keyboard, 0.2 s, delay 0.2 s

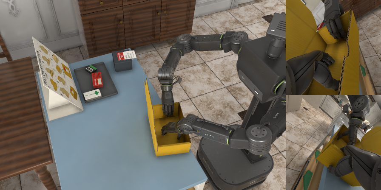R 134 1196 970, 0 100 -3, 10 -3 -99, 28, tips 13 33 102, 18 74 106, 3 74 106, -11 79 103, -23 73 92. L 140 1210 814, 3 100 -3, 79 -4 -61, 60, tips 12 -3 104, 18 -75 105, 3 -76 105, -10 -76 102, -23 -77 91. Base. Camera 2046, -1 74 67, 100 1 0

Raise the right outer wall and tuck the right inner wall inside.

R> r4 w1 k2 x19 thumb 0 2 -1 index 0 -1 0 middle 0 -1 0 ring 0 -1 0 L> z5
